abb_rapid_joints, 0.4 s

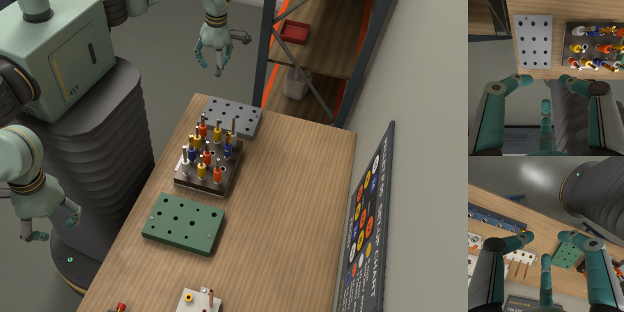R joints 100 81 -75 139 -118 132 103, 280 -352 280, 0 0 -100, 0 100 0, 45, tips 0 -31 146, 26 15 146, -26 15 146. L joints 93 63 -73 132 -122 129 -27, 349 281 268, 0 0 -100, 62 -79 0, 50, tips 0 33 146, 28 -17 146, -29 -17 146. Torso joints 411. Base. Camera 759 -586 1041, -22 58 -78, 91 41 5
T_ROB_R: MoveAbsJ [99.8,80.7,-75.1,139.4,-118.1,131.9,103.3], vmax, fine, tool0;
T_ROB_R: g_MoveTo 44.7;
T_ROB_R: Set_thumb [0.0,-30.6,146.3];
T_ROB_R: Set_index [26.2,15.1,146.5];
T_ROB_R: Set_middle [-26.2,15.1,146.5];
T_ROB_L: MoveAbsJ [93.1,62.7,-73.3,132.4,-122.3,129.3,-27.0], vmax, fine, tool0;
T_ROB_L: g_MoveTo 50.0;
T_ROB_L: Set_thumb [0.0,32.9,146.3];
T_ROB_L: Set_index [28.3,-16.7,146.2];
T_ROB_L: Set_middle [-28.8,-16.6,146.4];
Set_torso [411.1];
Set_base [0.0,0.0,0.0];

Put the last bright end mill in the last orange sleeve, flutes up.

Stop;
